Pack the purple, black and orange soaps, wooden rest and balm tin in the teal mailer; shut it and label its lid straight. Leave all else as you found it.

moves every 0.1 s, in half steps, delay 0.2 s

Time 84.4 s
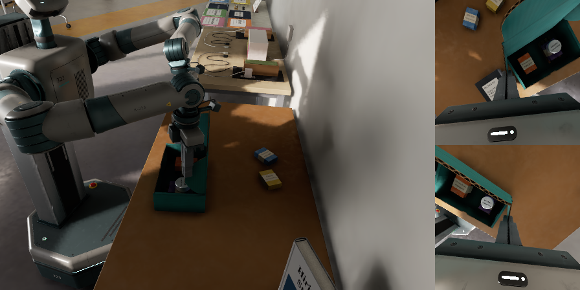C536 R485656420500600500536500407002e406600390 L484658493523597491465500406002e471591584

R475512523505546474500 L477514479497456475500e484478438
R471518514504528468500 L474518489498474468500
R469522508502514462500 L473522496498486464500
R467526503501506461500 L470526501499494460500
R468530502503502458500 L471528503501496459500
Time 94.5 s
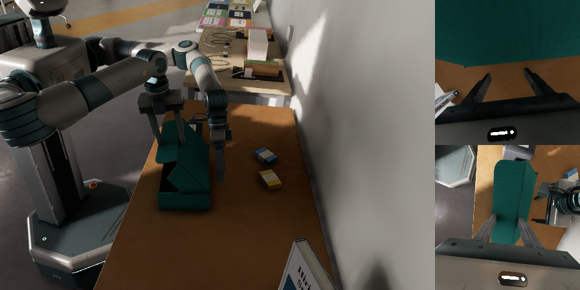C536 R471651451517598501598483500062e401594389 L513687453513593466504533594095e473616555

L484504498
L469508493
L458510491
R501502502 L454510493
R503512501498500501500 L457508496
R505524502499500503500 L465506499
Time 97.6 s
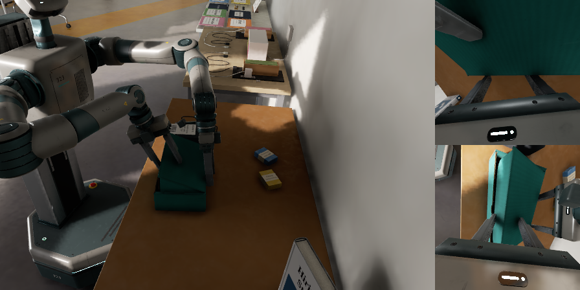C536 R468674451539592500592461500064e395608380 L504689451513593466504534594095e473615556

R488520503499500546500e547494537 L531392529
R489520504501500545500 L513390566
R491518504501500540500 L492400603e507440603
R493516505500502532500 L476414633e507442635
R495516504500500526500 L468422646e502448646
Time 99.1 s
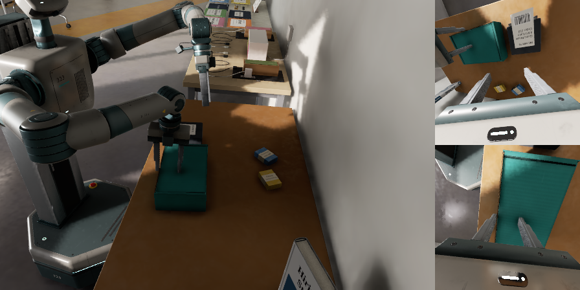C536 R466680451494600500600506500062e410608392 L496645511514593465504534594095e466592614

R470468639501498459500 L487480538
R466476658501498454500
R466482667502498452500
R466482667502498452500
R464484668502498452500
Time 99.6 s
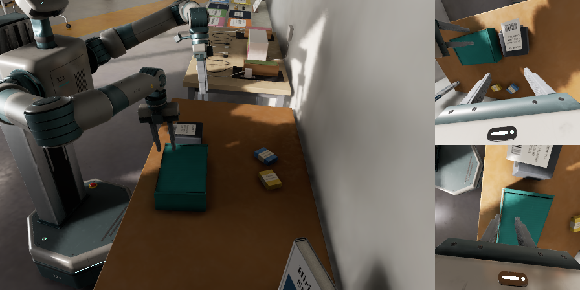C536 R462672473516599499599484501042e412600397 L493640521513593466504534594095e461591625

R463482666502498452500
R466482652504498455500e568462643
R469484633504498462500e558468639 L498498501
R476488602503500471500
R481492572502500478500
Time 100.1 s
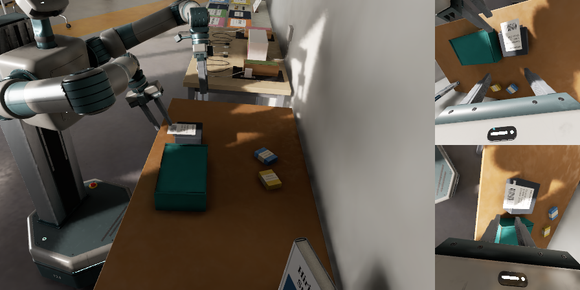C536 R456669505547588500588453502042e426592420 L494640522513593466504534594095e461591625

R489494541
hold
R496496506
hold
hold
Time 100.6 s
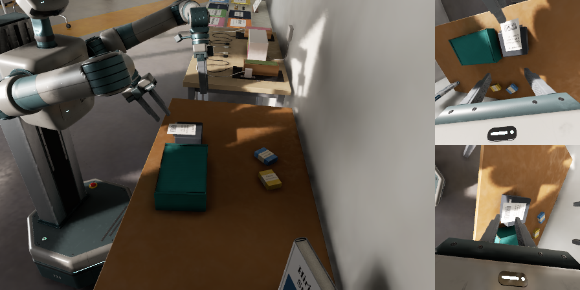C536 R454668517557582501582443502042e432588437 L494640522513593466504534594095e461591625

hold
hold
hold
R497500497 L496498495
hold
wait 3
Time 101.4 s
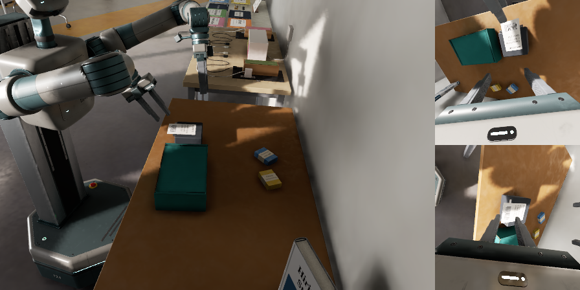C536 R453668517557582501582443502042e432588437 L494640521513593466504534594095e461591625

R506516498
R516534498
R525552497
R530560499
R530556499
R530550499
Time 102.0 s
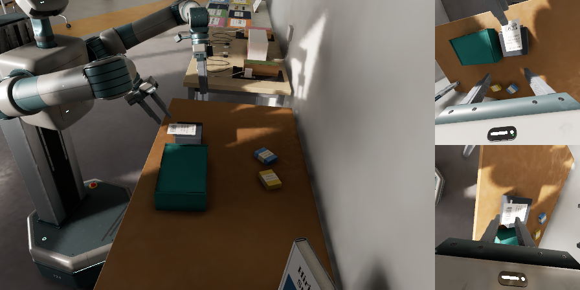C536 R456672517557582501582443502042e433592437 L493640521513593466504534594095e461591625

R525536499
R523526499
R517504500
R511488500
R506474500
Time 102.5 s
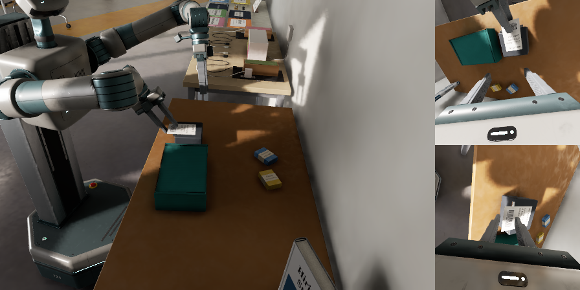C536 R462682517557582501582443502042e436600437 L494640521513593466504534594095e461591625

R504470499
hold
R501486497
R499494498
R499496498502500499460
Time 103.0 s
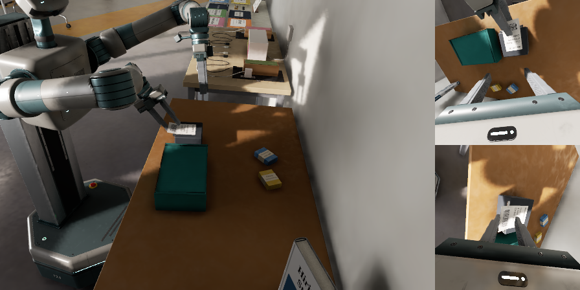C536 R464679517557582501582443502042e435598436 L493640521513593466504534594095e461591625

R499498498502500499460
R497498499500500500460
R502500499499500498487
hold
hold
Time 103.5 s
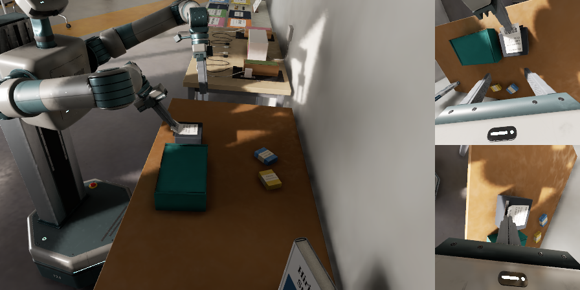C536 R464678517557582501582443501000e435597436 L493640521513593466504534594095e461591625

hold
hold
L497498499
R495498498
R497486499
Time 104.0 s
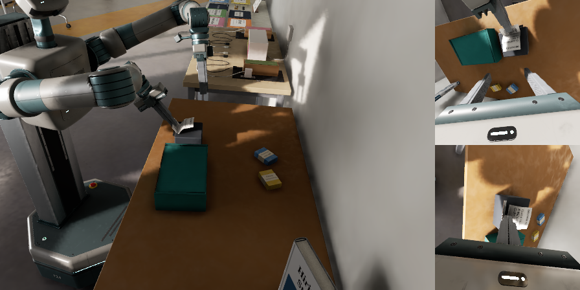C536 R465676517560580501580440501000e435597436 L494640521513593466504534594095e461591625

R502472499
R508460499e487472490
R515452500e486468491
R519448499501500502500
R522442500
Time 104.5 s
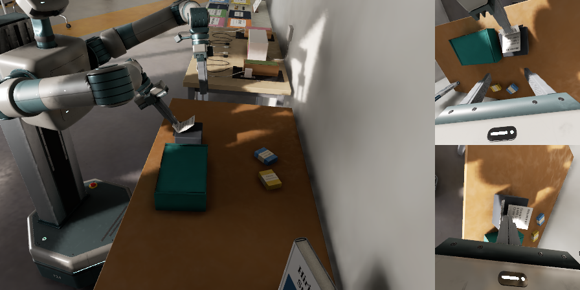C536 R465674517558581501581442502000e434595435 L494640521513593466504534594095e461591625

R522434500
R517426500
R513424499
R508428499
R504442499
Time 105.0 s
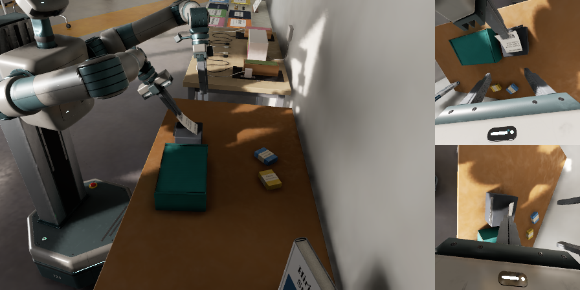C536 R470662517557582501582443501000e430588434 L494640521513593466504534594095e461591625

R499462498
R497480499
hold
hold
hold
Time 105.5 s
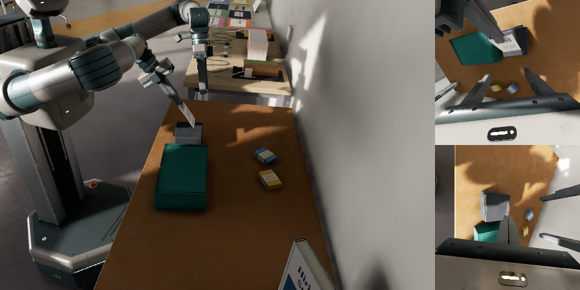C536 R471652517557582501582443501000e427582433 L494640521513593466504534594095e461591625

R502500478
R505500453
R512502418e472516421
R516504388e458520396
R520504367e445526380
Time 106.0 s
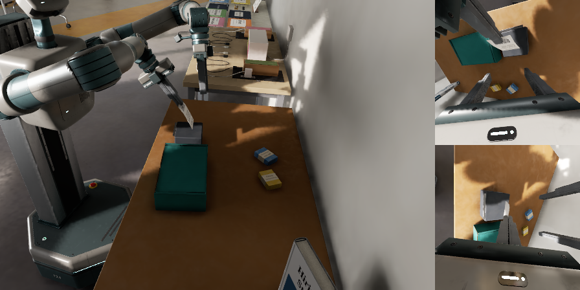C536 R471652515557582501582443501000e426582431 L494640522513593466504534594095e461591625

R520506356e436532373
R522506351500502500500
R521506349
R522506351
R520504356
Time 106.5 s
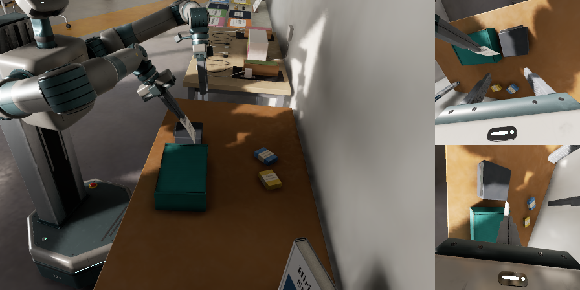C536 R475653490557582501582443501000e416587408 L494640521513593466504534594095e461591625

R518504372499502498500
R514504391e437528435
R512502418
R509500441
R505498464
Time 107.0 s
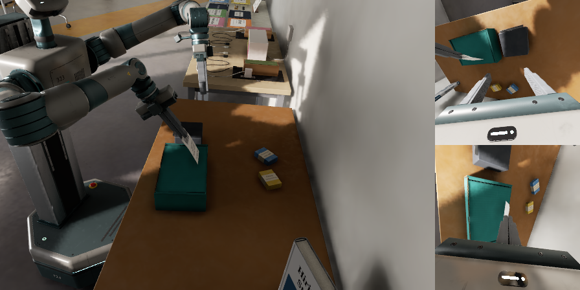C536 R480654463557582501582443500000e401595388 L493640521513593466504534594095e461591625

hold
hold
hold
hold
hold
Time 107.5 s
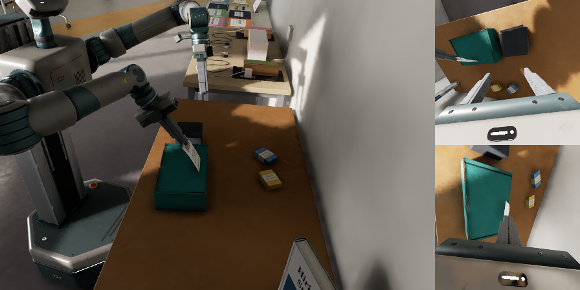C536 R481655455558582501582442500000e396596384 L493640521513593466504534594095e461591625

hold
R497498503
hold
hold
R499498503
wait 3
R497516503
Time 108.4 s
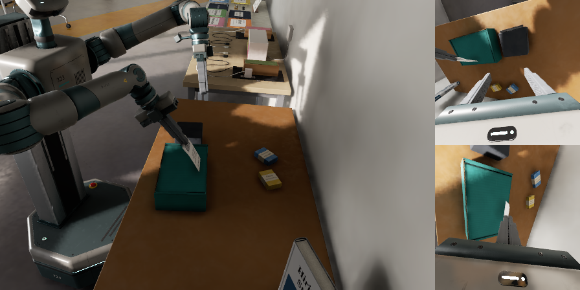C536 R481655456558582500582442500000e396596384 L493640521513593466504534594095e461591625

R493536505
R481550507
R470554506500498500500
R460552503
R457550500
R461548500
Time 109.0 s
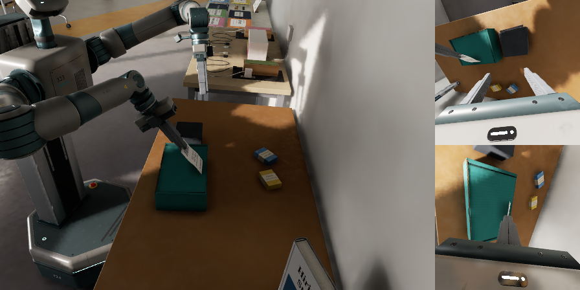C536 R479661457558582500582442500000e397600384 L494640521513593466504534594095e461591625

R468548500
R477546501e500522494
R483542500
R489534500
R492528501
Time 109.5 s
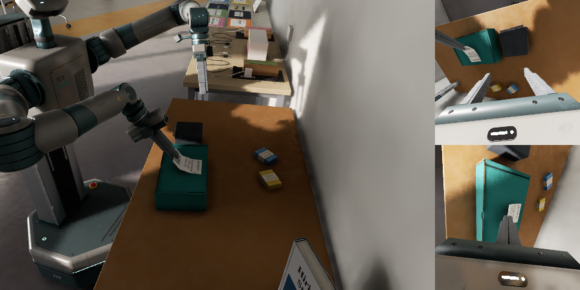C536 R473671457558582501582442501000e396606381 L493640521513593466504534594095e461591625

R494526500
R494522502
R496520501
R496520501
hold
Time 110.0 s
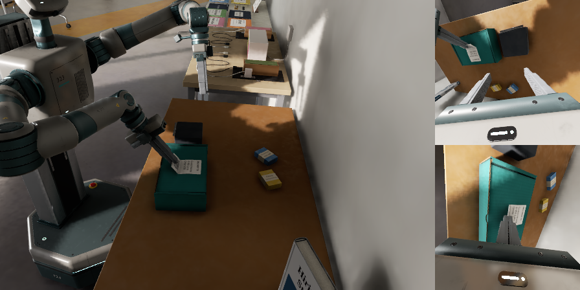C536 R472676457559581501581441501000e396608380 L493640521513593466504534594095e461591625

hold
hold
R503510501500500506515
R506506500
R507504501
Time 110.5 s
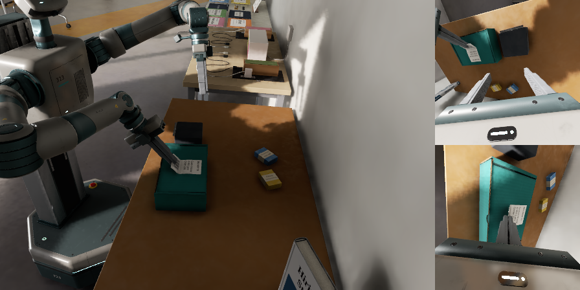C536 R471676457560580501580440501001e396609380 L493640521513593466504534594095e461591625

R503490501
R488474503
R479460502499500503540
R485454500499500513540
R496456500500500526513
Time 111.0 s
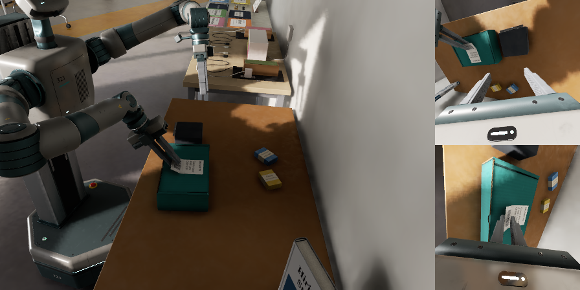C536 R472677457557582501582443501016e397608381 L494640521513593466504534594095e461591625

R514462499499500546500
R530468501499500563500
R540482503499500574500
R541498505500500575500
R533528508500500560500
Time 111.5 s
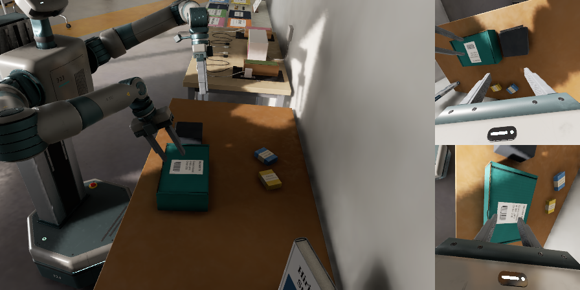C536 R473669456540592500592460501057e399600385 L493640521513593466504534594095e461591625

R524552506500500543500e569530561
R512562502501500523500e545532536
R504558499e526534516
R500548500e512528504
R497538499
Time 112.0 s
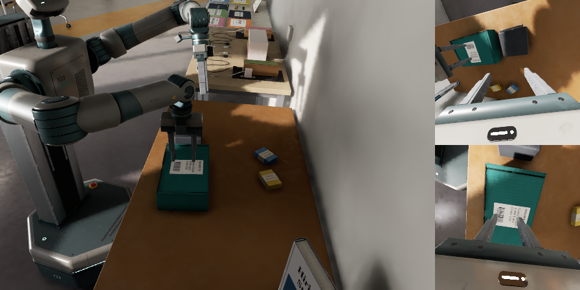C536 R479674457501600500600499501057e415601400 L494640521513593466504534594095e461591625

R497526499
R497512499
R497502499
R497494499
R497486499
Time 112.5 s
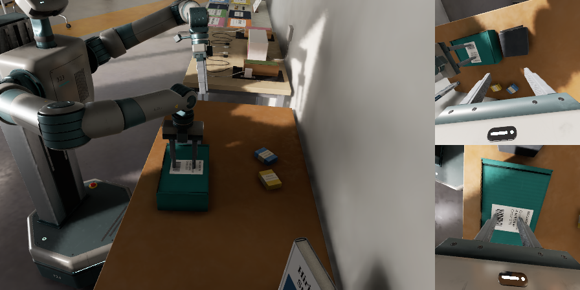C536 R479680457501600500600499501057e416604400 L493640521513593466504534594095e461591625

R497482499
R498482501
R498488501500500500460
R498494501500500500460
R499498498500500500476
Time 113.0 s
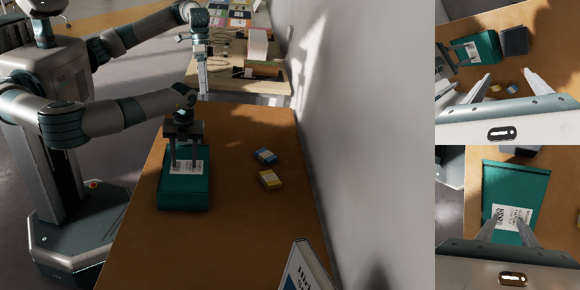C536 R480679457500600500600500501057e416604400 L494640521513593466504534594095e461591625

hold
R497500499
R497506499
R498512501
R498518501
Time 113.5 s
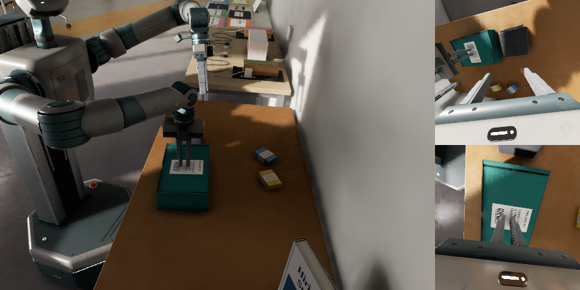C536 R480678457500600500600500501014e416603400 L494640521513593466504534594095e461591625

R498520501
hold
hold
hold
hold
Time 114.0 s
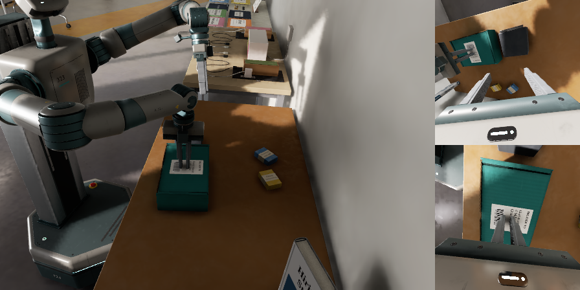C536 R480681457501600500600499501014e417605400 L493640521513593466504534594095e461591625

R497490497
R494466491501500502540
R490436470501500502540e480470488
R484412444500500500540e464458476
R478404414500500500514e448458461
R473408395
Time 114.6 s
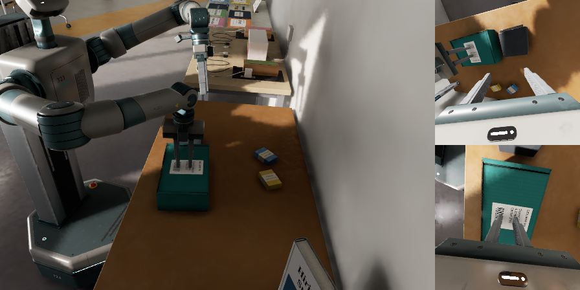C536 R479677455500600500600500501046e415603399 L494640521513593466504534594095e461591625

R473416384
R473422384
R475430394
R477440410e454482471
R481454432
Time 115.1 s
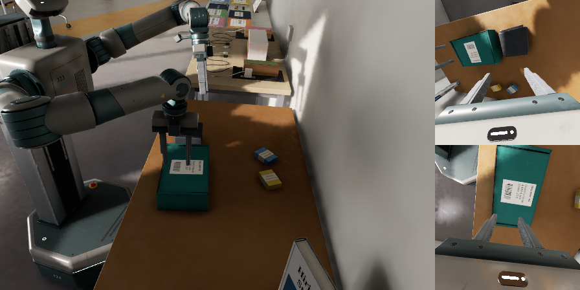C536 R475660436500600501600500501060e403597390 L493640521513593466504534594095e461591625

R487466451
R491478471
hold
hold
hold
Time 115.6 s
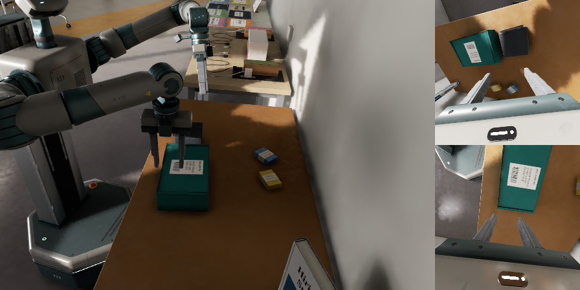C536 R472651422500600501600500501060e396594385 L493640521513593466504534594095e461591625

hold
hold
hold
hold
hold
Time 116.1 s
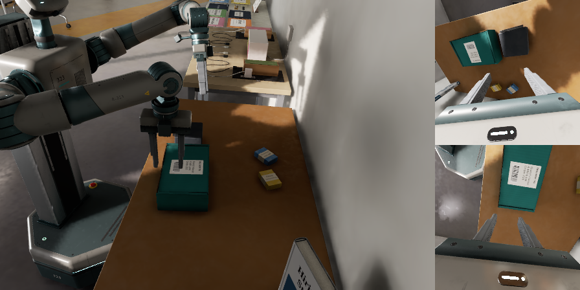C536 R472650422500600500600500501060e396594385 L493640521513593466504534594095e461591625

hold
hold
hold
hold
hold
